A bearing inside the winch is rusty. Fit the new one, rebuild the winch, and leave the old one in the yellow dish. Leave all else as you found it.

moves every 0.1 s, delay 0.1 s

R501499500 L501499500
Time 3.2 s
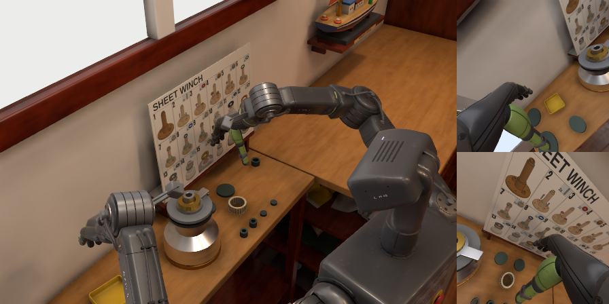C537 R500690499501600500433500574096t515488623i521606624m504606625r487607622l472604602e583665513 L445681407501600500567500426096t515512623i521394624m504394625r487393622l472396602e481667325

R501497500 L501497500
R501492500e500493500 L501492500e500494500
R502485500e500486500 L502485500e500487500
R502479500e500481500 L502479501e500481500
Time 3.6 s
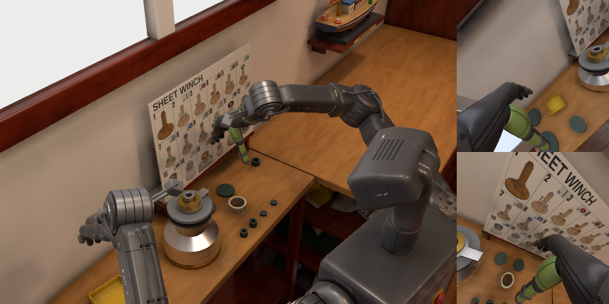C537 R500688499501600500433501574096t515488623i521606624m504606625r487607622l472604602e583664512 L445679407501600500567499426096t515512623i521394624m504394625r487393622l472396602e481666325

R501475501e499478499 L502475501e501477501
R501475501e499478499 L501475500e501477500
R501477500e499478499 L501476500e500479500
R501479499e500479500 L501478500e500480500
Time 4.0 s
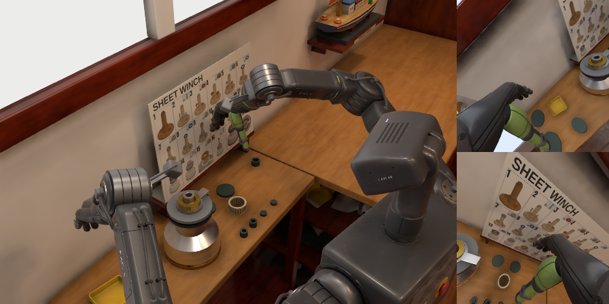C537 R500677500501600500433501574096t515488623i521606624m504606625r487607622l472604602e583655512 L445669407501600500567499426096t515512623i521394624m504394625r487393622l472396602e482656325

R502480500e500480500 L501479500e500481500
R502480500e500481500 L502479500e500482500
R502481500e499481500 L502481500e499483500
R501480500e499480500 L501480500e499482499
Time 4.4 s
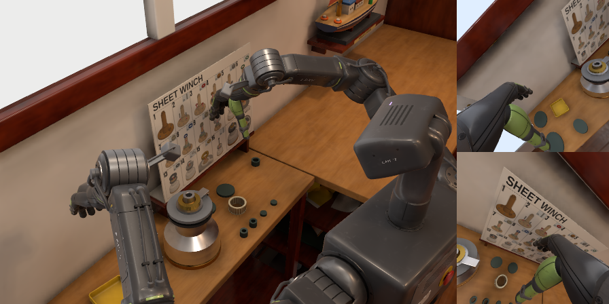C537 R500669499501600500433501574096t515488623i521606624m504606625r487607622l472604602e583646512 L445660407501600500567499426096t515512623i521394624m504394625r487393622l472396602e482647325

R501478500e499479500 L501477500e500479500
R501477500e499479499 L502477500e500479500
R502479500e500480500 L502479500e500481500
R502482500e500481500 L502481500e499483499
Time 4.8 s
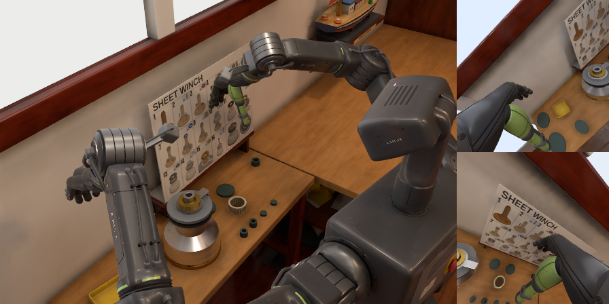C537 R500659500501600500433501574096t515488623i521606624m504606625r487607622l472604602e583637512 L445651407501600500567499426096t515512623i521394624m504394625r487393622l472396602e482638325

R502486500e500484502 L502486500e498487498
Re500491501 L501493500
L501498500
hold
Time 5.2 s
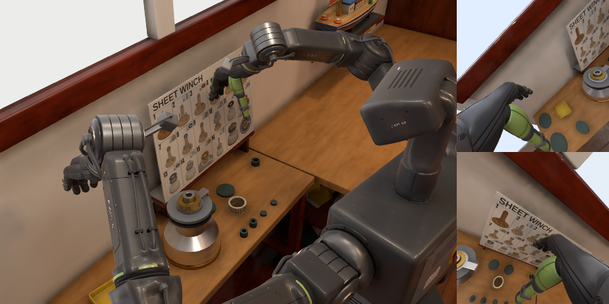C537 R500655500501600500433501574096t515488623i521606624m504606625r487607622l472604602e583630513 L445646407501600500567499426096t515512623i521394624m504394625r487393622l472396602e481632325

hold
hold
hold
B497502508
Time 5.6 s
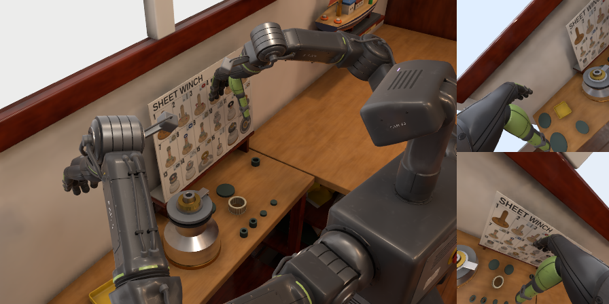C537 R500655499501600500433501574096t515488623i521606624m504606625r487607622l472604602e583630513 L445646407501600500567499426096t515512623i521394624m504394625r487393622l472396602e481632325

B490506525
B483511542
B479514551
B479514551
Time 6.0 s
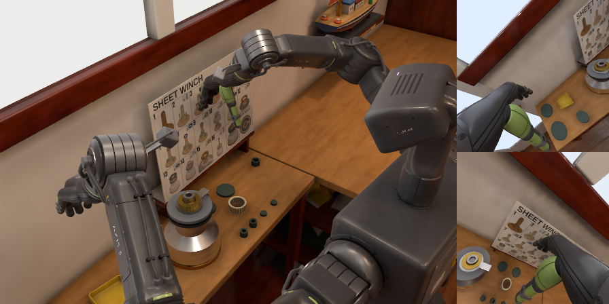C537 R493655487501600500427501568096t515488623i521606624m504606625r487607622l472604602e577630508 L446646390501600499573499432096t515512623i521394624m504394625r487393622l472396602e488632313

B483511542
B490506525
hold
hold
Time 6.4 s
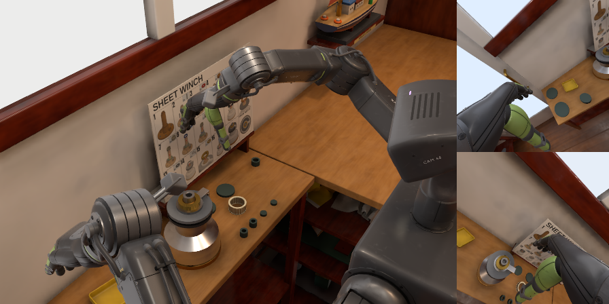C537 R487654467501600501420500560096t515488623i521606624m504606625r487607622l472604602e565630497 L450646365501600501580500440096t515512623i521394624m504394625r487393622l472396602e502632293

hold
hold
hold
hold
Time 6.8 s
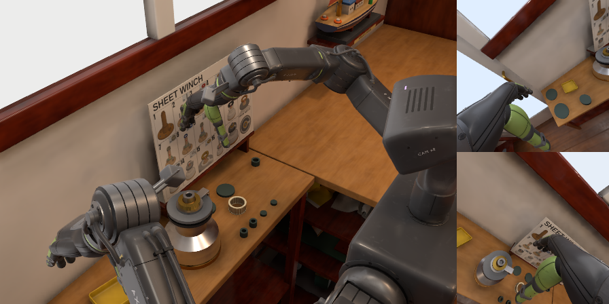C537 R486655470501600500420501560096t515488623i521606624m504606625r487607622l472604602e565630498 L449646368501600500580499440096t515512623i521394624m504394625r487393622l472396602e501632294

hold
hold
hold
hold
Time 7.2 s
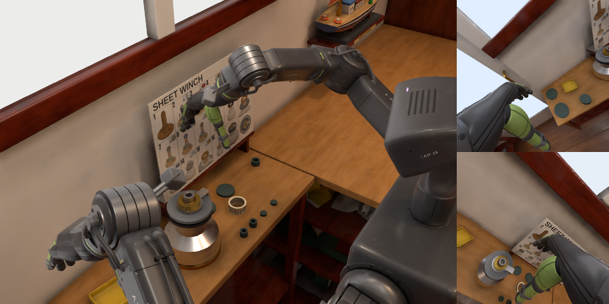C537 R486655469501600500420501560096t515488623i521606624m504606625r487607622l472604602e565630498 L450646367501600500580499440096t515512623i521394624m504394625r487393622l472396602e501632294

hold
Ri501500500r500494501l500499500
Ri502500500m501500500r500467498l502482507
Rm502500500r502439474l505451500
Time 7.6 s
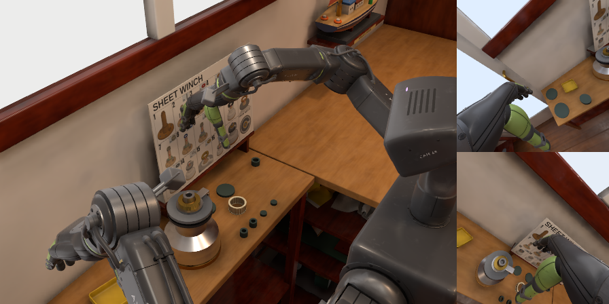C537 R486655469501600500420501560096t515488623i522605624m504606625r487602622l472603603e565630498 L450646367501600500580499440096t515512623i521394624m504394625r487393622l472396602e501632294

Ri502500500r502446453l507438474
Rr504471452l505458454
Rr502494474l503487462
Rr500499492l501500483
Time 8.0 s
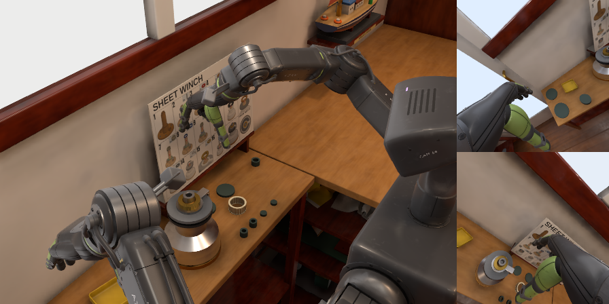C537 R486655469501600500420501560096t515488623i524605624m506606625r490540574l478538571e565630498 L450646367501600500580499440096t515512623i521394624m504394625r487393622l472396602e501632294

Rr500500495l501500494
Rl500500496
Rr500500498l500500498 Li501500500r500507501l500501500
Rr500501499l500500499 Li502500500m501500500r500533498l502518507
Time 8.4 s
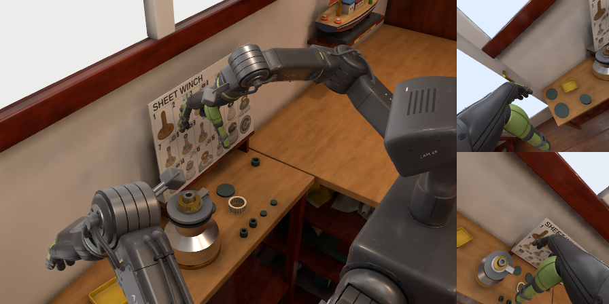C537 R486655469501600500420501560096t515488623i524605624m506606625r490540567l479539560e565630498 L450646367501600500580499440096t515512623i521394624m504394625r487393622l472396602e501632294

Lm502500500r502561474l505549500
Li502500500r502554453l507562474
Lr504529453l505542454
Lr502506474l503513462
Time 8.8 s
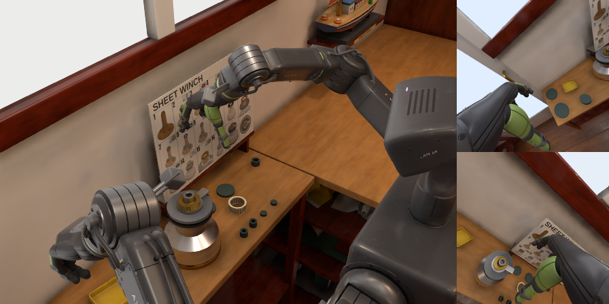C537 R486655469501600500420501560096t515488623i524605624m506606625r490540566l479539560e565630498 L450646367501600500580499440096t515512623i524395624m506394625r490458586l477457590e501632294

Lr500501491l501500483
Lr500500495l501500494
Lr500499496l500500496
R501500498499500500500 Ll500500498
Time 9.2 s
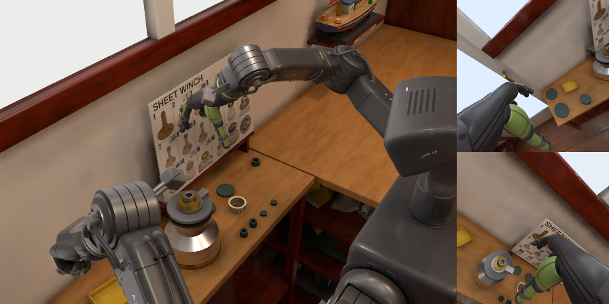C537 R486655469501600500420501560096t515488623i524605624m506606625r490540566l479539560e565630498 L450646367501600500580499440096t515512623i524395624m506394625r490460568l479461561e501632294

R501503494496500501500 Ll500500499
R500506490492500501500e501501501
R500509486489501501500e502499501
R500510482486502501500e501501502
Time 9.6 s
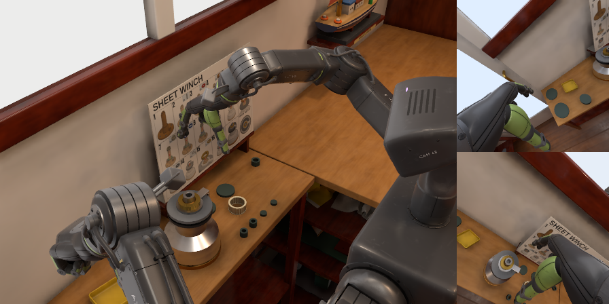C537 R486657465500600492420505560096t515488623i524605624m506606625r490540566l479539560e565631498 L450646367501600500580499440096t515512623i524395624m506394625r490459566l479461560e501632294

R501513477483502500500e500503502
R502514473479504500500e502503503
R503514469476506499500e502503503
R504512466472507497500e501504503
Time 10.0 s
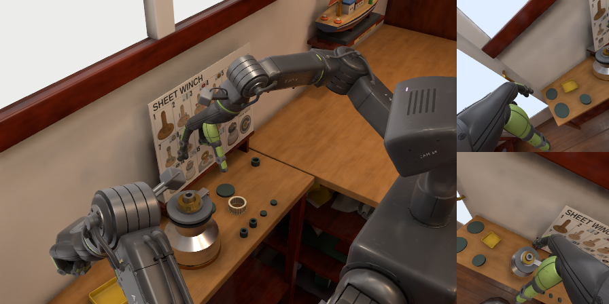C537 R486664453499593464423522560096t515488623i524605624m506606625r490540566l479539560e566632499 L450646367501600500580499440096t515512623i524395624m506394625r490459566l479461560e501632294

R505510464469510495500e502505504
R506507463466513493500e503505505
R506504463463516490500e503506505
R505500466460519487500e505506506
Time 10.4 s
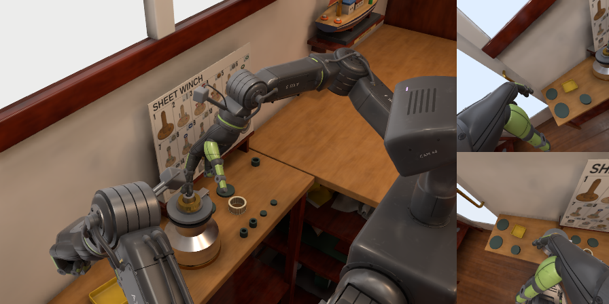C537 R487667435496566425437557553096t515488623i524605624m506606625r490540566l479539560e568633501 L450646367501600500580499440096t515512623i524395624m506394625r490459566l479461560e501632294

R503496469458522483500e505507506
R500492475456525479500e505507506
R497491483455528476500e506507507
R490485491454530473500e504508506
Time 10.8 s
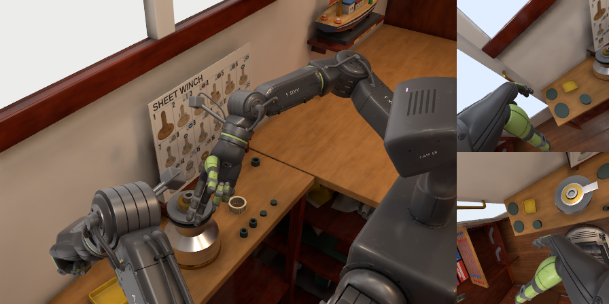C537 R486663421474512404474595519096t515488623i524605624m506606625r490540566l479539560e570636504 L450646367501600500580499440096t515512623i524395624m506394625r490459566l479461560e502632294

R481469496450530473500e501509504
R474456504446531475500e500509503
R471453515445531473500e500508503
R471461526444529471500e499510503
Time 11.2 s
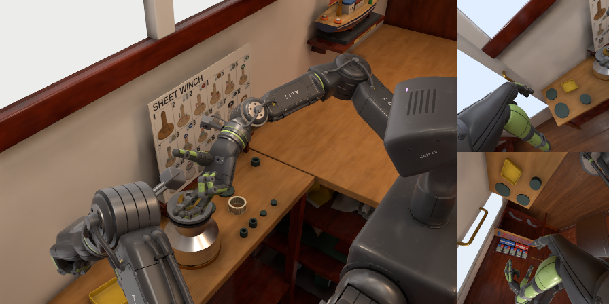C537 R475647422429467438506585448096t515488623i524605624m506606625r490541566l479539560e571639506 L450646367501600500580499440096t515512623i524395624m506394625r490459566l479461560e501632294

R472472535443528470500e500509503
R475486541442527468500
R479499543443526468500
R484511542444526468500
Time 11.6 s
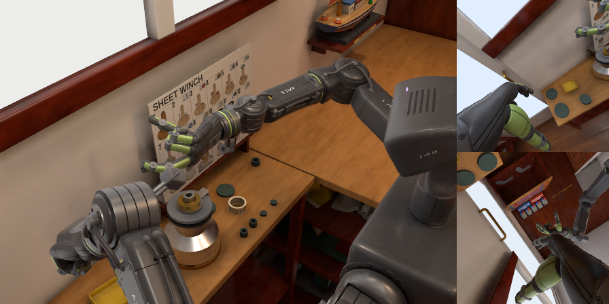C537 R461638440401485501497512401096t515488623i524605624m506606625r490541566l479539560e571643507 L450646367501600500580499440096t515512623i524395624m506394625r490459566l479461560e501632294

R491521539445525468500
R498529535448525469500e500508502
R504535529450525470500e501506502
R511537522453525470500
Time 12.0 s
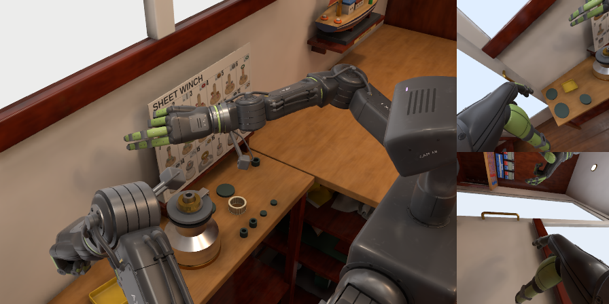C537 R457651457416547526450450429096t515488623i524605624m506606625r490540566l479539560e571647508 L450646367501600500580499440096t515512623i524395624m506394625r490459566l479461560e501632294

R516539516457524471500
R520533513466524474500
R521521516478522477500e501492499
R521509518487520480500
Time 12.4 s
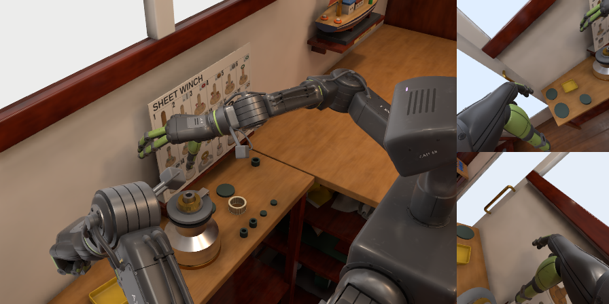C537 R465669464452587510413454486096t515488623i524605624m506606625r490541566l479539560e571650508 L450646368501600500580499440096t515512623i524395624m506394625r490459566l479461560e501632294

R522504517491519483500
R523503513492517484500
R522502511493515485500
R521501509495513487500
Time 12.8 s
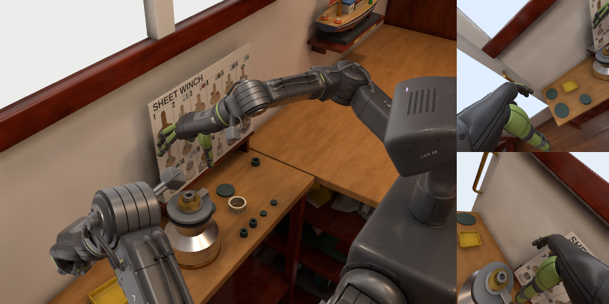C537 R475672470479598505404479517096t515488623i524605624m506606625r490541566l479539560e572645508 L450646367501600500580499440096t515512623i524395624m506394625r490459566l479461560e501632294

R519500506496511489500
R517499505497509491500
R515499503498507493500
R511498502498505495500e501492498
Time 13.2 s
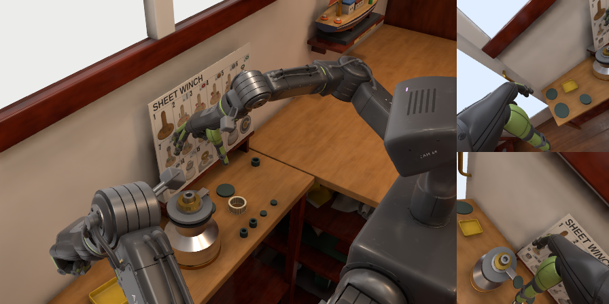C537 R484673473495600501406495533096t515488623i524605624m506606625r490541566l479539560e572641507 L450646367501600500580499440096t515512623i524395624m506394625r490459566l479461560e501632294

R508499502499503496500
hold
R502499500
hold
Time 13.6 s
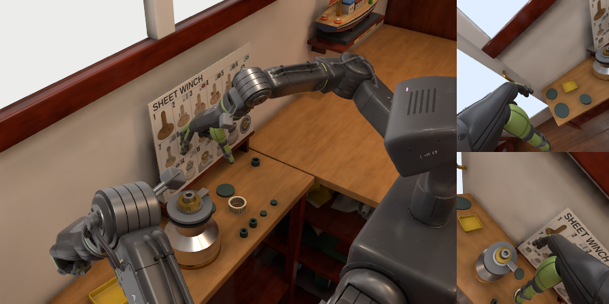C537 R486673473500600500407500537096t515488623i524605624m506606625r490541566l479539560e573639507 L450646367501600500580499440096t515512623i524395624m506394625r490459566l479461560e501632294

hold
hold
hold
R503498500
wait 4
L500501500502500499500
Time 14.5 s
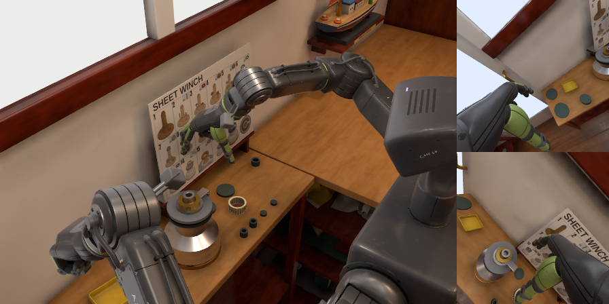C537 R487672473500600500407500537096t515488623i524605624m506606625r490541566l479539560e573639507 L450646367501600500580499440096t515512623i524395624m506394625r490459566l479461560e501632294

L497506499504499498500
L493512499507498496500e497515495
L490517500511498494500e497520494
L488523503514498492500e495527494
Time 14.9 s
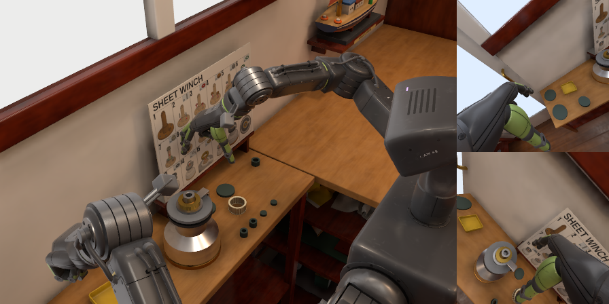C537 R487672473500600500407500537096t515488623i524605624m506606625r490541566l479539560e573639507 L448649367504600506581500441096t515512623i524395624m506394625r490459566l479461560e500636293

L486529507516498491500e492533496
L486533512517499490500e490538498
L487536520518500489500e487542502
L489538529519500488500
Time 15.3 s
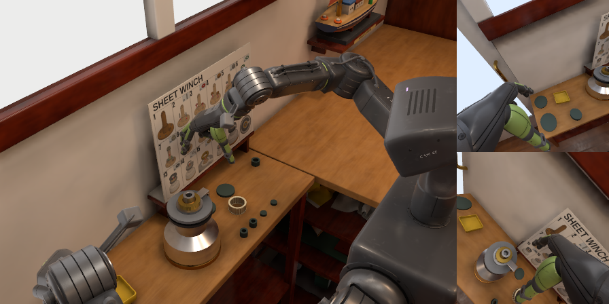C537 R486672473500600500407500537096t515488623i524605624m506606625r490541566l479539560e573639507 L442662371518594530582502443096t515512623i524395624m506394625r490459566l479461560e497650291

L492539537519500486500
L496538545519502486500e482542518
L501534553518503488500e482540523
L506532557515503488500e482536527
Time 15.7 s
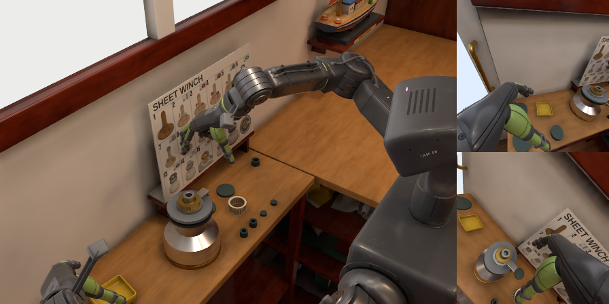C537 R486672473500600500407500537096t515488623i524605624m506606625r490541566l479539560e573639507 L439679389537576554582501442096t515512623i524395624m506394625r490459566l479461560e490669296

L511528559513504489500e483530529
L516523558511505490500e484525530
L519518555509505491500e486520530
L520513549508505493500e488515528
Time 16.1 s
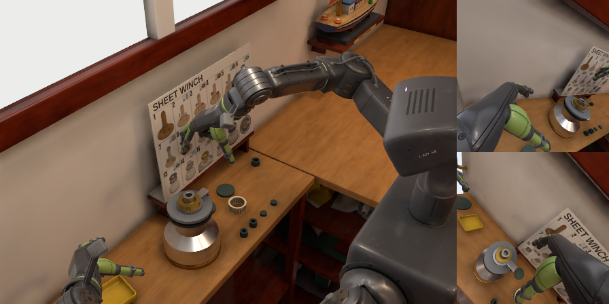C537 R486672473500600500407500537096t515488623i524605624m506606625r490541566l479539560e573639507 L444691415553555564577499437096t515512623i524395624m506394625r490459566l479461560e482683309

L519510542506504494500e490511525
L517507533504503496500e492509521
L514504523502502498500e495506515
L509502513501501499500e497503509
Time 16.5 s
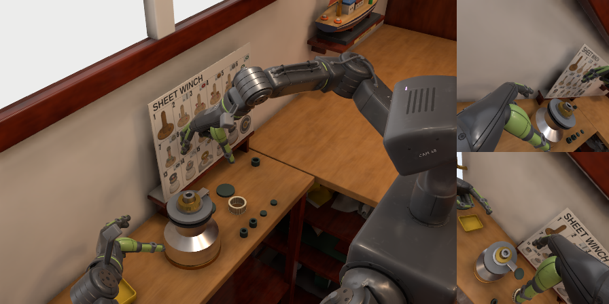C537 R487672473500600500407500537096t515488623i524605624m506606625r490541566l479539560e573639507 L452695434562544565573498431096t515512623i524395624m506394625r490459566l479461560e478689321

Le498501504
hold
L501498500500500500500
hold
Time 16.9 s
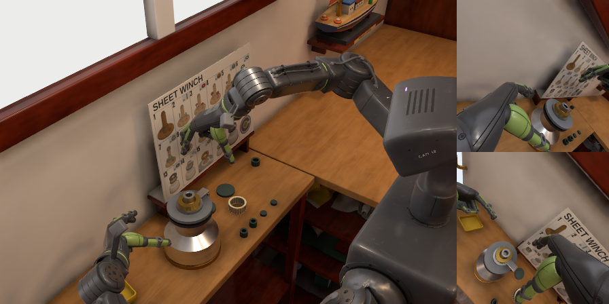C537 R487672473500600500407500537096t515488623i524605624m506606625r490541566l479539560e573639507 L454696437564542564572498431096t515512623i524395624m506394625r490459566l479461560e477689323

hold
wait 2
L503498500
hold
hold
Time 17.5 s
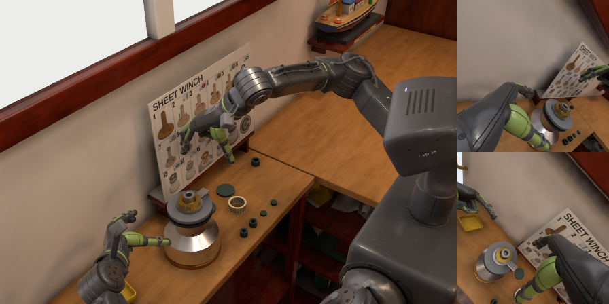C537 R486672473500600500407500537096t515488623i524605624m506606625r490541566l479539560e573639507 L455696437564542564572498430096t515512623i524395624m506394625r490459566l479461560e477689323

L501499500
hold
R498502498t500510501i500486501m500489500 L503498499t500495501i500507501m500505500
R492510493t500512501i500485501m500488500 L507498496
R485520488t500514501i500488500m500488500 L509503498t500495501m500505500
R480530484500501500500t500507500m500490500 L511512506t500496501m500501500
